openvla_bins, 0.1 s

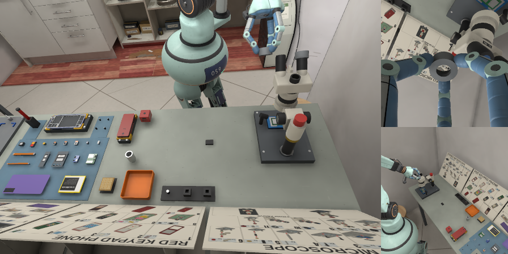R 221 -230 627, 7 97 22, 99 -4 -14, 32, tips 0 -25 146, 20 11 146, -21 12 146. Base. Camera 1514, -13 -60 -79

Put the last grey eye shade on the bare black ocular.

140 122 134 121 116 126 31 128 128 128 128 128 128 128 128 128 128 128 128
